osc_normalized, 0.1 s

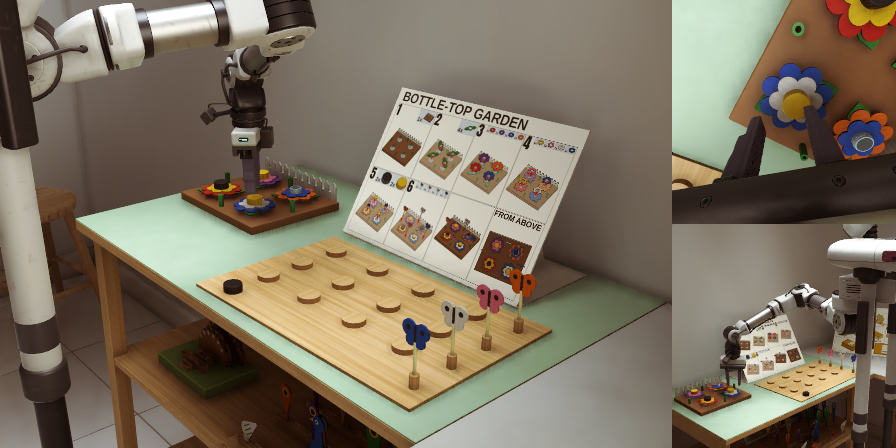R 752 82 81, 2 -1 -100, 84 54 1, 39. Base. Camera -360 -993 601, 73 57 -37, 61 -79 0

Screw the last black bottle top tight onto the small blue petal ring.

[-0.143, -0.108, -0.002, -0.001, -0.003, 0.231, 0.28, 0.000, 0.000, 0.000]
